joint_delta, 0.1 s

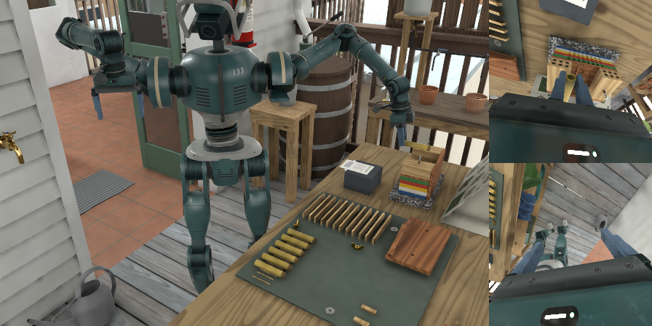R joints -10 128 33 112 -49 91 -143, 350 -300 445, 0 0 -100, 0 -100 0, 110. L joints 58 129 -86 105 -82 54 -149, 164 657 209, 13 17 -98, -80 59 -1, 19. Torso joints 484. Base. Camera 1578 -11 920, -88 5 -47, 7 100 -3

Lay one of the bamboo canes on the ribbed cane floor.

L506487461472500471475482
